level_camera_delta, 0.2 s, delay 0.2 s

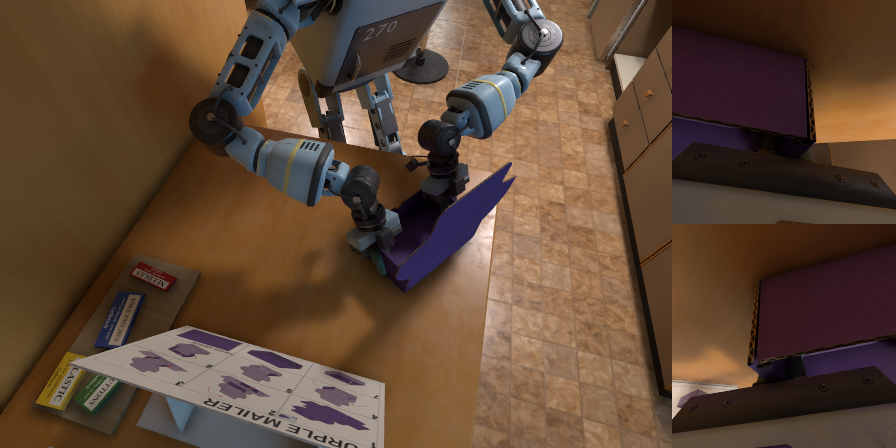R 114 762 414, 29 88 -36, 78 0 63, 9. L 288 762 557, 28 89 -36, 79 0 62, 9. Base. Camera 1544, 1 82 57, 100 -1 0

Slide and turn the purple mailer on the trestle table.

R498502498500500500498 L503501500499500499498 B499461564
